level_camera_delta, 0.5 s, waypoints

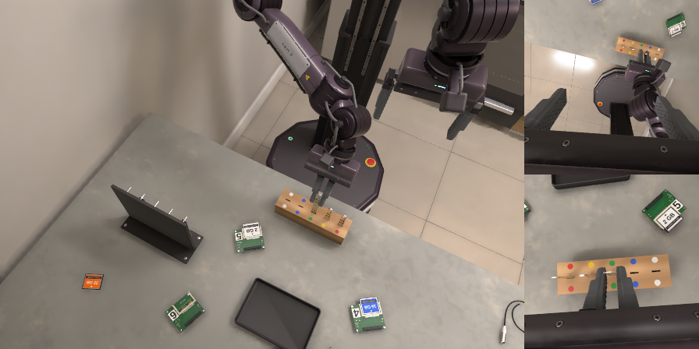R 152 849 422, -23 87 -44, -88 0 47, 12. L 262 516 400, 0 100 0, -94 0 33, 110. Base. Camera 962, 2 87 50, 100 -2 0

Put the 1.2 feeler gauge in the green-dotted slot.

R500506499500500500489 L500500500 B500500500
